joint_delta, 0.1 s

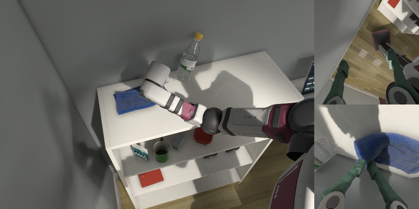R joints 48 12 78 -17 -108 45, 579 -342 1108, 30 -46 -83, 74 66 -10, 4. L joints 15 136 116 -42 85 -158, 271 287 1315, 0 0 -100, 0 -100 0, 100. Torso joints 875. Camera 281 205 1802, 29 -53 -80, -90 -43 -4

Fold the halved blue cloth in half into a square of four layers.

R544493451477487485496 L500502501502499500500
